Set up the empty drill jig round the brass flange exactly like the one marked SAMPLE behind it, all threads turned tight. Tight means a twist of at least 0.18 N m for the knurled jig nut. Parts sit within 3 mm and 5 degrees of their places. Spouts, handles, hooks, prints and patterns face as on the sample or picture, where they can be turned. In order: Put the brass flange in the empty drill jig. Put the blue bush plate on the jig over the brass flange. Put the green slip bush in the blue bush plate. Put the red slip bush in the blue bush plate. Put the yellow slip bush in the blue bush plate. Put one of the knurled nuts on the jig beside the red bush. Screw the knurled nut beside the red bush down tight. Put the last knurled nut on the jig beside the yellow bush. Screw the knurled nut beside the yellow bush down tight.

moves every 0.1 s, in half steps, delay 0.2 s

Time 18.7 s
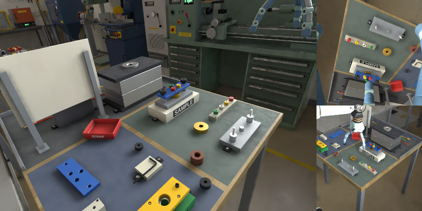C531 R590529396500600501420500440142t500418647i571541647m429541647e628474318

hold
B500501500
B501505500
B503510500
B505515500
B506520500
B507524501
B508527501
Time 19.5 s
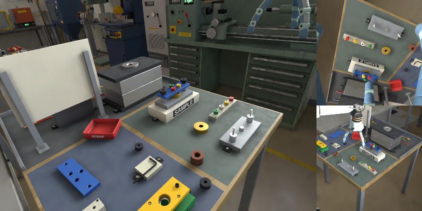C531 R585529394500600501420500440142t500418647i571541647m429541647e622474316

B508530501
B509533500
B510535500
B511536501
B511537501
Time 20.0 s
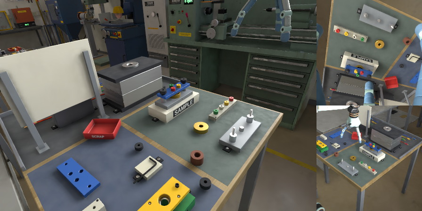C531 R570529388500600501420500440142t500418647i571541647m429541647e606474310

B510537501
B510536500
B510534500
B509532500
B508529501
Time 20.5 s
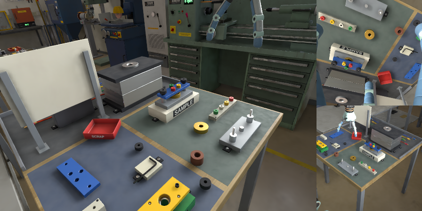C531 R549529380500600501420500440142t500418647i571541647m429541647e586474302

B507526501
B507522501
B505517500
B504513500
B502509500
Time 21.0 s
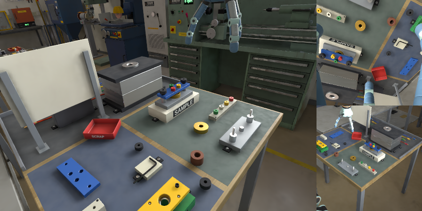C531 R535529375500600501420500440142t500418647i571541647m429541647e573474297

hold
hold
hold
hold
hold
